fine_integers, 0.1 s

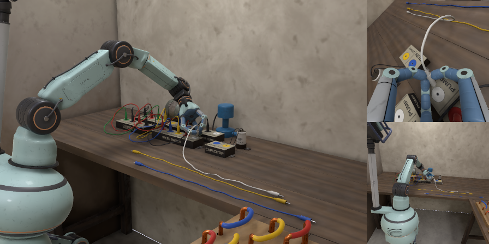R 505 -266 64, -33 -73 -60, -25 68 -69, 7, tips 0 -11 130, 11 8 132, -10 0 130. Base. Camera -755 -1312 560, 72 64 -26, 67 -75 -1
50467,-26637,6354,1320,-24824,11074,728,0,-1120,12955,1087,850,13172,-992,-39,12979,0,0,0

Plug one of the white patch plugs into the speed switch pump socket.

50462,-26701,6256,1329,-24824,11104,0,0,-622,12644,-85,-86,12315,91,-48,12306,-2,8,0
